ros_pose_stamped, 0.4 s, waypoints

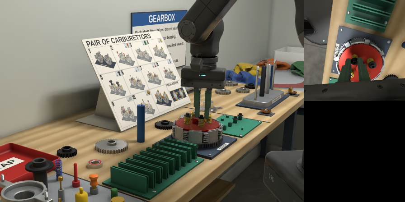R 284 -279 92, 0 0 -100, 93 -36 0, 14. Base. Camera 544 720 394, -12 -96 -26, -99 12 1
pose: {position: {x: 0.2839, y: -0.2791, z: 0.0920}, orientation: {x: -0.825, y: -0.564, z: 0.002, w: 0.001}}
gripper: {position: 0.0137}
base: {forward: 0.0000, left: 0.0000, turn_left: 0.000}

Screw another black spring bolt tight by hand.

pose: {position: {x: 0.2841, y: -0.2795, z: 0.0918}, orientation: {x: -0.803, y: -0.596, z: 0.001, w: 0.002}}
gripper: {position: 0.0000}
base: {forward: 0.0001, left: 0.0000, turn_left: 0.001}
